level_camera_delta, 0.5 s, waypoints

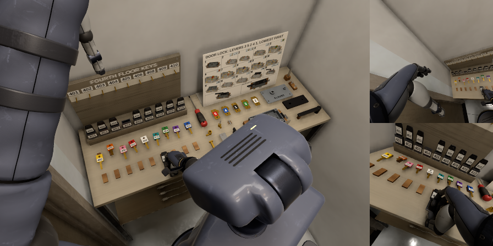R -61 1054 453, -29 95 -10, -34 0 94, 7, tips 17 31 106, 18 62 107, 7 44 70, -10 40 64, -21 39 58. L -175 300 339, 0 100 0, 73 0 -69, 96, tips 15 12 123, 21 -106 124, 4 -106 125, -13 -107 122, -28 -104 102. Base. Camera 1061, 1 84 55, 100 -1 0

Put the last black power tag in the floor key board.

R497471509501474500501t500500500i499501501m500499503r500500502l500500501 B500500500
